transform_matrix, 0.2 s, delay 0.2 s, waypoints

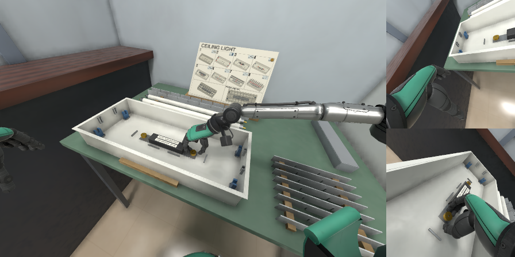R 469 -165 25, 1 0 -100, 46 89 0, 28, tips 15 24 124, 24 70 125, 6 64 124, -10 40 66, -21 39 60. L 460 284 141, 0 0 -100, -100 0 0, 96, tips 15 12 123, 21 -106 124, 4 -106 125, -13 -107 122, -28 -104 102. Base. Head -19 31. Camera 164 -31 433, 70 -28 -65, -32 -95 6
right matrix: -0.885 0.465 0.010 0.469 0.465 0.885 -0.004 -0.165 -0.010 0.001 -1.000 0.025; gripper: 0.028; thumb: 0.015 0.024 0.124; index: 0.024 0.070 0.125; middle: 0.006 0.064 0.124; ring: -0.010 0.040 0.066; little: -0.021 0.039 0.060
left matrix: 0.001 -1.000 -0.001 0.460 -1.000 -0.001 0.001 0.284 -0.001 0.001 -1.000 0.141; gripper: 0.096; thumb: 0.015 0.012 0.123; index: 0.021 -0.106 0.124; middle: 0.004 -0.106 0.125; ring: -0.013 -0.107 0.122; little: -0.028 -0.104 0.102
base: 0.000 0.000 0.000
head: -0.332 0.542

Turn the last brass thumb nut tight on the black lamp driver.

right matrix: -0.960 -0.279 -0.003 0.469 -0.279 0.960 -0.006 -0.162 0.004 -0.005 -1.000 0.024; gripper: 0.034; thumb: 0.014 0.024 0.124; index: 0.024 0.071 0.125; middle: 0.007 0.076 0.126
left matrix: 0.000 -1.000 0.000 0.461 -1.000 0.000 0.000 0.285 0.000 0.000 -1.000 0.141
